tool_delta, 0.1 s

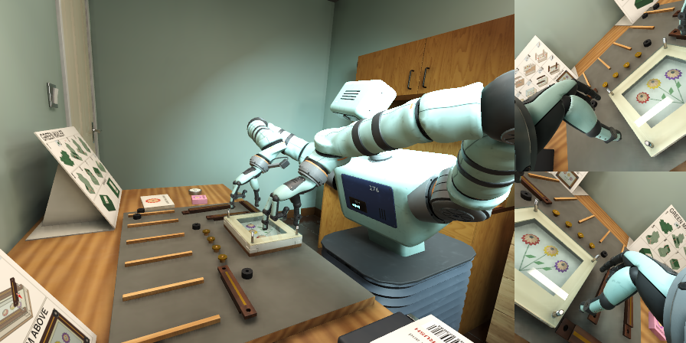R -25 238 718, 3 99 -10, -90 -1 -43, 45, tips 13 0 104, 12 78 105, 5 37 62. L 64 216 529, -5 100 8, 90 1 43, 45, tips 12 0 105, 13 -79 105, 5 -36 62. Base. Camera 1131, 1 19 98, 100 -5 0

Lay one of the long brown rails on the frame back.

R500500500500500500501t500499500i500500500m500500500 L500500500500500500503t500503500i501497500m499499510 B500500500
